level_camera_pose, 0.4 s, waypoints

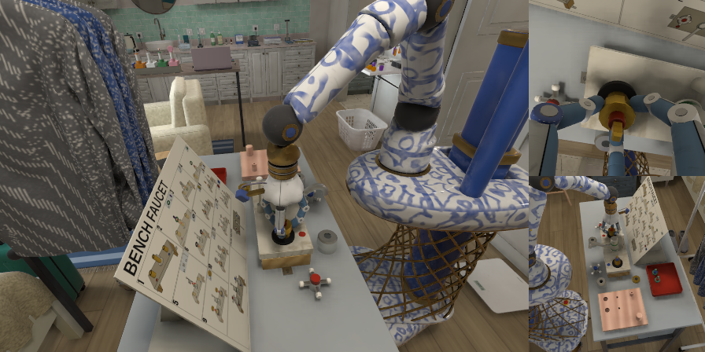R 26 441 446, 0 100 0, 20 0 98, 33, tips 0 -25 145, 21 13 145, -22 12 146. Base. Camera 536, -2 56 83, 100 4 0
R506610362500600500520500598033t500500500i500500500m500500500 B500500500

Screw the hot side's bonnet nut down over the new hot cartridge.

R506610362500600500569500573019t500524488i470485480m530482480
